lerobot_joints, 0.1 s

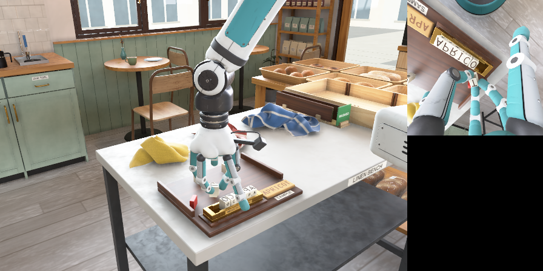R joints -51 42 105 -1 33 -35, 389 407 86, 1 0 -100, 5 100 0, 17, tips 0 -17 147, 100 -32 140, 8 11 146, -11 15 148, -99 -32 139. Torso joints 794. Base. Camera -239 643 489, 87 -30 -39, -33 -94 -2
{"j1.pos": -51.2, "j2.pos": 42.2, "j3.pos": 104.8, "j4.pos": -0.9, "j5.pos": 32.7, "j6.pos": -35.0, "grip.pos": 11, "thumb_x.pos": 0.0, "thumb_y.pos": -17.4, "thumb_z.pos": 147.1, "index_x.pos": 100.4, "index_y.pos": -32.4, "index_z.pos": 139.6, "middle_x.pos": 8.1, "middle_y.pos": 11.2, "middle_z.pos": 146.1, "ring_x.pos": -10.5, "ring_y.pos": 15.0, "ring_z.pos": 147.6, "little_x.pos": -99.2, "little_y.pos": -31.9, "little_z.pos": 139.5, "t1.pos": 794.2, "forward.pos": 0.0, "left.pos": 0.0, "turn_left.pos": 0.0}

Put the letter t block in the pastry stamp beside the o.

{"j1.pos": -52.4, "j2.pos": 41.7, "j3.pos": 105.8, "j4.pos": -1.8, "j5.pos": 32.4, "j6.pos": -9.0, "grip.pos": 1, "thumb_x.pos": 0.0, "thumb_y.pos": -13.1, "thumb_z.pos": 145.0, "index_x.pos": 104.5, "index_y.pos": -33.7, "index_z.pos": 135.9, "middle_x.pos": 7.2, "middle_y.pos": 10.6, "middle_z.pos": 145.3, "ring_x.pos": -7.5, "ring_y.pos": 8.3, "ring_z.pos": 144.6, "little_x.pos": -99.7, "little_y.pos": -32.4, "little_z.pos": 139.1, "t1.pos": 794.2, "forward.pos": 0.0, "left.pos": 0.0, "turn_left.pos": 0.0}
